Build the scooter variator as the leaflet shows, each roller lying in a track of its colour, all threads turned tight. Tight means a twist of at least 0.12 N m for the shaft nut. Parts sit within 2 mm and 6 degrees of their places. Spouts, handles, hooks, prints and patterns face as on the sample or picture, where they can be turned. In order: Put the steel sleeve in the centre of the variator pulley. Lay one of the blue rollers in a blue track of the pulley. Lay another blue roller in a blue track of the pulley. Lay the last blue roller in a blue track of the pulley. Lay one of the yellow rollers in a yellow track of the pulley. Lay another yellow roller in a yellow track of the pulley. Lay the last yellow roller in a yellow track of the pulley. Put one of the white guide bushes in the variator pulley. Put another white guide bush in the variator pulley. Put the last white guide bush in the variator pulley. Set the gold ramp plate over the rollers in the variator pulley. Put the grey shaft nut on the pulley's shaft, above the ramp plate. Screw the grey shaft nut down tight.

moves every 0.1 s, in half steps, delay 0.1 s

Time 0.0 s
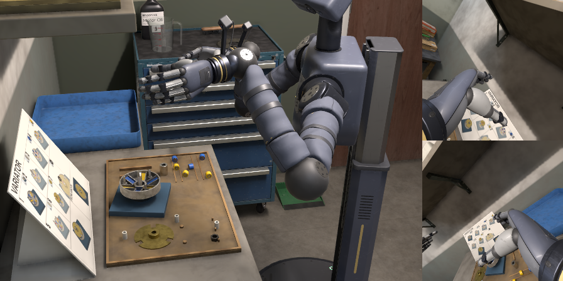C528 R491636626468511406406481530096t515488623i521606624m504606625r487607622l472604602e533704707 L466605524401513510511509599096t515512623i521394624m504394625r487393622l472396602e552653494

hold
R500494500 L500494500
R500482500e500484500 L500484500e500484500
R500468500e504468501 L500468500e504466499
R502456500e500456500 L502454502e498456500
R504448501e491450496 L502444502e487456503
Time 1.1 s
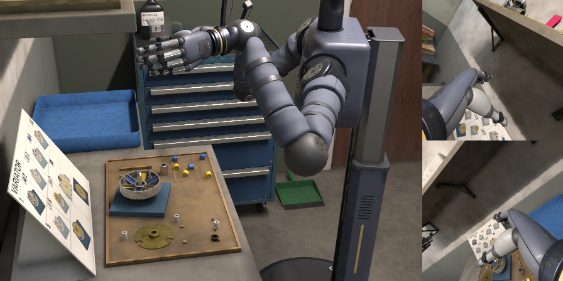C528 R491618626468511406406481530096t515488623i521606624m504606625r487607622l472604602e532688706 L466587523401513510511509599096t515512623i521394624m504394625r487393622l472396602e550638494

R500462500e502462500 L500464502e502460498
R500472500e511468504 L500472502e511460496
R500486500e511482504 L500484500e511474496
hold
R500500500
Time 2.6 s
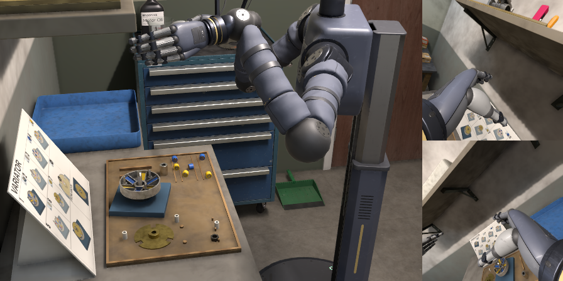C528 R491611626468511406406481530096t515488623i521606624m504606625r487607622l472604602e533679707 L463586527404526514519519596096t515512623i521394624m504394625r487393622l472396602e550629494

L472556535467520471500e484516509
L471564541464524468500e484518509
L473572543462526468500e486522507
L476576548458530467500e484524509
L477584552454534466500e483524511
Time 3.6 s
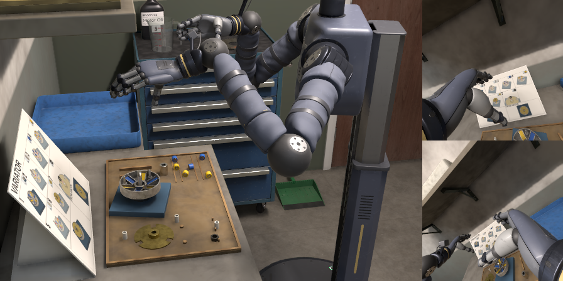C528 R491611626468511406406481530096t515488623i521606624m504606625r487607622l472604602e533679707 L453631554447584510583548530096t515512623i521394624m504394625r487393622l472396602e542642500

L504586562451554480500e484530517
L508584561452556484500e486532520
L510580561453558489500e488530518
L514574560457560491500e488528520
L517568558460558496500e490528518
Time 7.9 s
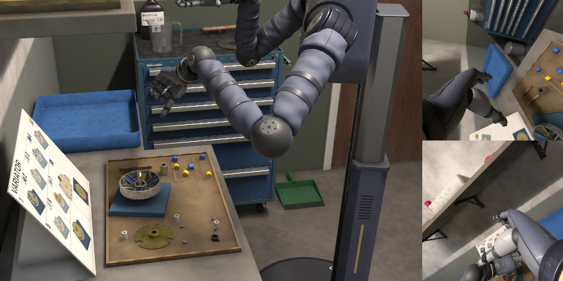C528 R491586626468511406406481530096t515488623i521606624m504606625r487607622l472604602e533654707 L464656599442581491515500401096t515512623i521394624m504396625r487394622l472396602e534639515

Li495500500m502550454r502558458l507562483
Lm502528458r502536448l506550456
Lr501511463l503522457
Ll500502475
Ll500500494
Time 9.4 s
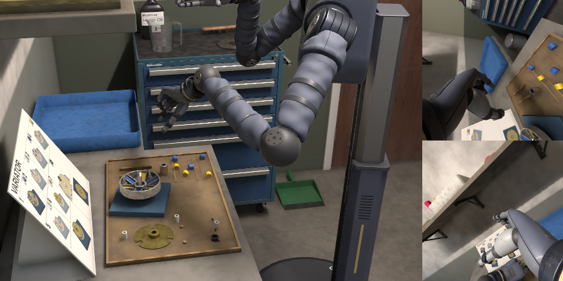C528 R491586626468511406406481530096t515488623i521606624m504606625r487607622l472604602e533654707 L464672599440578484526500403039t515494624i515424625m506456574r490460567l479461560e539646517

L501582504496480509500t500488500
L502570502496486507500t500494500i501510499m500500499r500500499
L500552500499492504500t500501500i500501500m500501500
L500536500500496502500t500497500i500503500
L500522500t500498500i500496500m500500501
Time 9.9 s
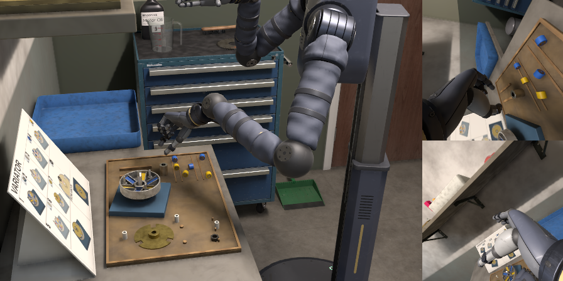C528 R491586626468511406406481530096t515488623i521606624m504606625r487607622l472604602e533654707 L465691599438574474539500408026t515484624i515429625m506457574r490460566l479461559e549658525

L500512500i500497500
L500506500
hold
hold
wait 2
L500504498
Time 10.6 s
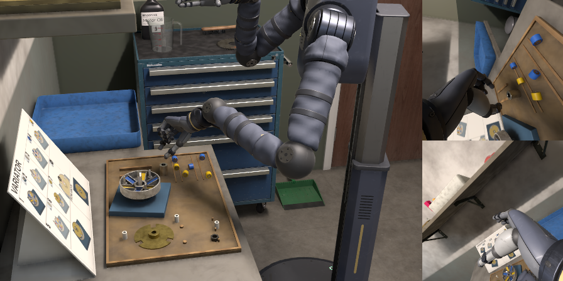C528 R491586626468511406406481530096t515488623i521606624m504606625r487607622l472604602e533654707 L464693599438574473540500408025t515481624i515426625m506456575r490460566l479461559e550659526

L501512496
L499528494
L500540492
L501538494
L500532498
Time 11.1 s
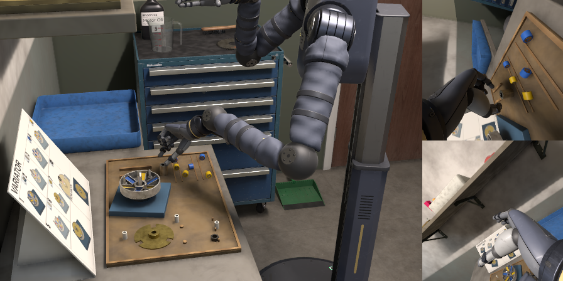C528 R491586626468511406406481530096t515488623i521606624m504606625r487607622l472604602e533654707 L464700598438574473540500408025t515481624i515426625m506456575r490460566l479461559e552660526

L500522500
L500512500
hold
hold
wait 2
Lt500496500i500503500
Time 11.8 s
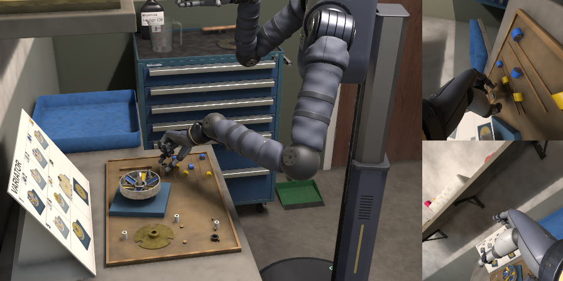C528 R491586626468511406406481530096t515488623i521606624m504606625r487607622l472604602e533654707 L464704597438574473540500408025t515481624i515426625m506456575r490460566l479461559e554661527

Lt500495500i500504500
Lt500495500i500504500
Lt500496500i500504500
Lt499496500i499504500
Lt499496500i499504500
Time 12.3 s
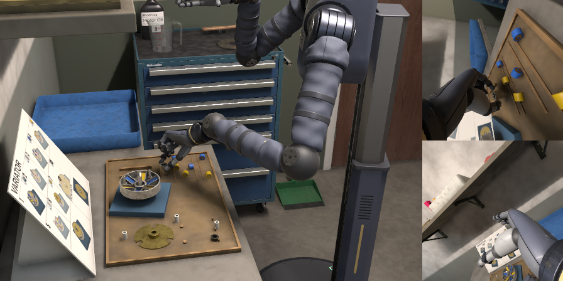C528 R491586626468511406406481530096t515488623i521606624m504606625r487607622l472604602e533654707 L464704597438574473540500408017t515475624i516431625m506456575r490460566l479461559e553661527

Lt500496500i500505500
Lt500496500i500505500
Lt500495500i500505500
Lt500498499i500503499
Lt501493498i501508498m500500498r500500499l500500499
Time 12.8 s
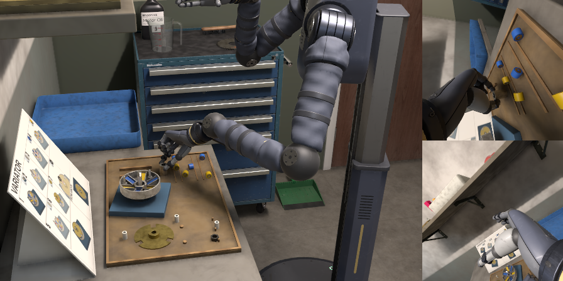C528 R491586626468511406406481530096t515488623i521606624m504606625r487607622l472604602e533654707 L464704597438574473540500408010t515472625i515436626m506456575r490460566l479461559e553661527

Lt501487496i502513496m500500497r500500497l501500497
Lt501486496i502513496m500500497
L500496500t501485496i502514496m500500497r500500497l501499497
L500490500m500500497r500500497
L500478500m500500497l500500498
L500462498500498500500m500500497r500499497l500500498
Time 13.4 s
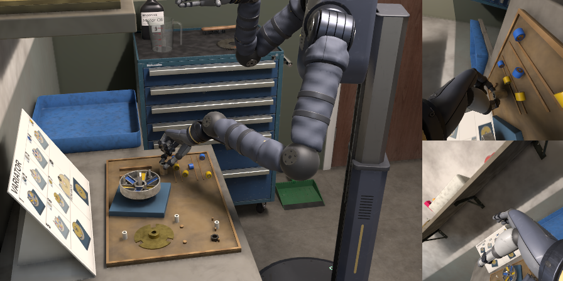C528 R491586626468511406406481530096t515488623i521606624m504606625r487607622l472604602e533654707 L464703597438574473540500408009t515470624i515437625m507456570r490460561l479460555e553661527

L498444491500492500500
L492434478500484500500m500500497r500499497l500499498
L484436458500474500500
L475444440500466500500m500500497r500499498l500499498
L470454429500462500500
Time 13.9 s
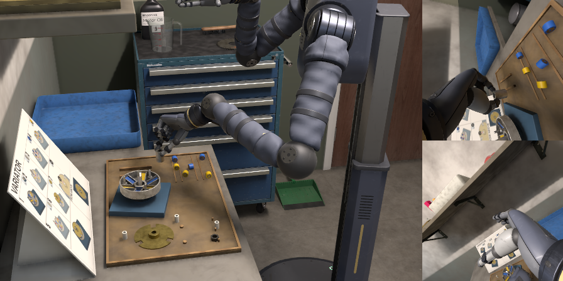C528 R491586626468511406406481530096t515488623i521606624m504606625r487607622l472604602e533654707 L462688590443574464553500415009t515470624i515437625m507456566r490459558l478459552e551659525

L468462424498460500500m500499498r500499499
L470466425498462500500
L472468429500466500500
L473472433500472502500m500500499r500499499
L477480442498478502500
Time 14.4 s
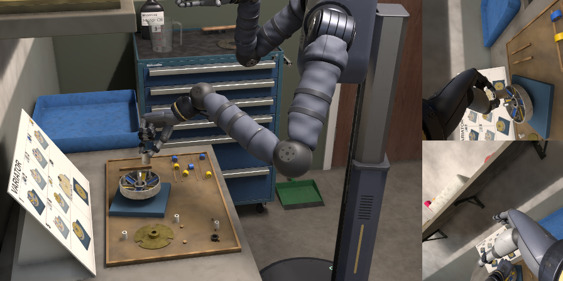C528 R491586626468511406406481530096t515488623i521606624m504606625r487607622l472604602e533654707 L454678569458574447579500438009t515470624i515437625m507455563r490458557l478459551e548658525

L484490456498488500500
L491498472
L497504487500498500500
L499508496
hold
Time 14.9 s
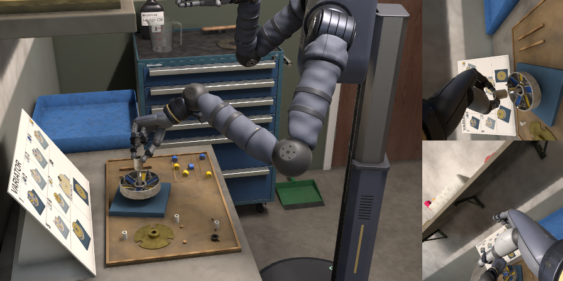C528 R491586626468511406406481530096t515488623i521606624m504606625r487607622l472604602e533654707 L451677560463574444584500445009t515470624i515437625m507455563r490457556l478459551e548656523

L502502502
L502500502
hold
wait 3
L500502500
L500506502
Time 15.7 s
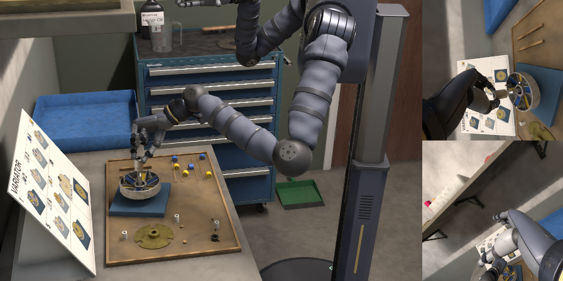C528 R491586626468511406406481530096t515488623i521606624m504606625r487607622l472604602e533654707 L451677560463574443584500445009t515470624i515437625m507455563r490457556l478459551e548656523

L500508502
L500510500
L500510500
L500512500
L500512500
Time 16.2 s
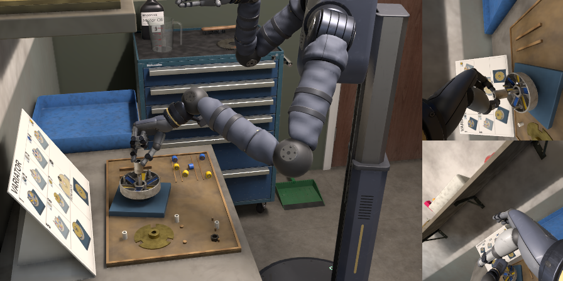C528 R491586626468511406406481530096t515488623i521606624m504606625r487607622l472604602e533654707 L451679560463574444584500445009t515470624i515437625m507455563r490457556l478459551e548657523

L500510500
L500510500
L502510500
L502510500
L500510500
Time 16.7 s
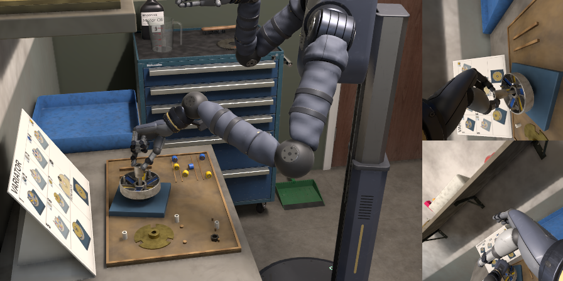C528 R491586626468511406406481530096t515488623i521606624m504606625r487607622l472604602e533654707 L451683560463574443584500445009t515470624i515437625m507455563r490457556l478459551e549658524

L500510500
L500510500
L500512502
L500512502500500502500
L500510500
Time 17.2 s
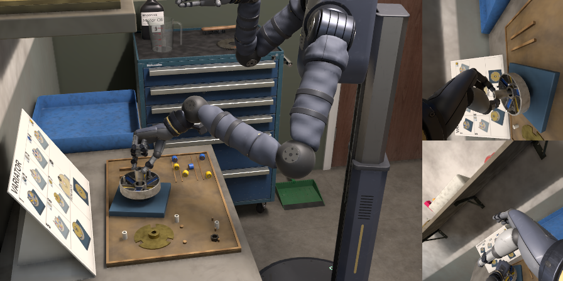C528 R491586626468511406406481530096t515488623i521606624m504606625r487607622l472604602e533654707 L451686560463574443584500445009t515470624i515437625m507455563r490457556l478459551e550658525

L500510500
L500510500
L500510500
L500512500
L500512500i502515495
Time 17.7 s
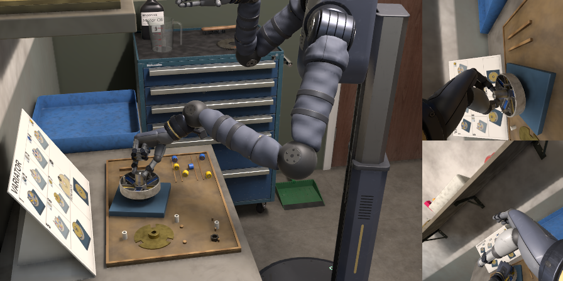C528 R491586626468511406406481530096t515488623i521606624m504606625r487607622l472604602e533654707 L451689560462573443584501445009t515470624i515437625m507455563r490457556l478459551e551659525

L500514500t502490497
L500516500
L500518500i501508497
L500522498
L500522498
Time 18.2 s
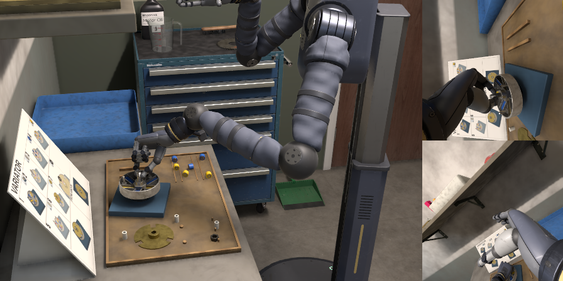C528 R491586626468511406407481530096t515488623i521606624m504606625r487607622l472604602e533654707 L451691561462573443584501445000t513464623i516444623m507455562r490457556l478459551e552660526

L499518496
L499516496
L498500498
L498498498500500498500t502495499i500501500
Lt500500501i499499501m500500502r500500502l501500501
